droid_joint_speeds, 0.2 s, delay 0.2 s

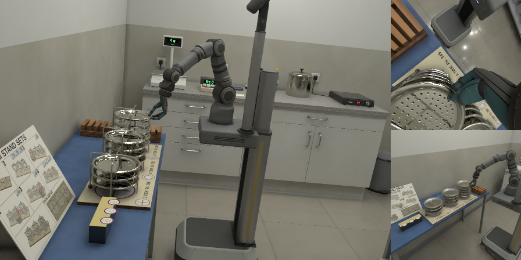R joints -24 14 18 108 -9 41 -135, 428 269 1015, 78 15 -61, -63 9 -77, 0, tips 13 33 105, 19 44 106, 4 46 105. Torso joints 584. Base. Camera 291 2095 1511, -4 -96 -29, -99 2 10

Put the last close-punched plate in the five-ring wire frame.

[0.00, 0.00, 0.00, 0.00, 0.00, 0.00, 0.00, 0.95, 0.000, -0.007, 0.001, -0.001, 0.009, 0.001, 0.000, 0.005, -0.001, 0.000, 0.000, 0.000, 0.00]
